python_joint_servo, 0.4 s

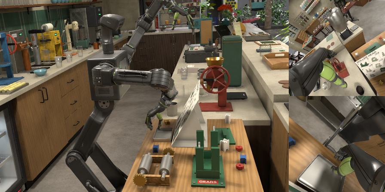R joints 90 16 -120 104 -60 71 68, 272 -61 61, 1 -1 -100, -99 -10 -1, 29, tips 15 25 125, 21 69 126, 3 68 126, -13 69 122, -28 70 109. L joints 150 47 -101 86 105 -97 39, 431 255 592, 0 0 -100, -100 0 0, 96, tips 15 12 123, 21 -106 124, 4 -106 125, -13 -107 122, -28 -104 102. Torso joints 456. Base. Camera 563 -1758 767, -19 94 -28, 98 17 -7
right.servo_j([1.565, 0.280, -2.092, 1.811, -1.041, 1.235, 1.185])
right.gripper.move(0.029)
right.move_thumb(0.015, 0.025, 0.125)
right.move_index(0.021, 0.069, 0.126)
right.move_middle(0.003, 0.068, 0.126)
right.move_ring(-0.013, 0.069, 0.122)
right.move_little(-0.028, 0.070, 0.109)
left.servo_j([2.619, 0.813, -1.761, 1.509, 1.838, -1.693, 0.686])
left.gripper.move(0.096)
left.move_thumb(0.015, 0.012, 0.123)
left.move_index(0.021, -0.106, 0.124)
left.move_middle(0.004, -0.106, 0.125)
left.move_ring(-0.013, -0.107, 0.122)
left.move_little(-0.028, -0.104, 0.102)
torso.move(0.456)
base.move(0.000, 0.000, 0.000)

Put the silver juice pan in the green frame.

right.servo_j([1.537, 0.260, -2.098, 1.792, -1.054, 1.216, 1.184])
right.move_thumb(0.015, 0.025, 0.124)
right.move_middle(0.003, 0.069, 0.126)
right.move_ring(-0.013, 0.068, 0.122)
right.move_little(-0.028, 0.071, 0.109)
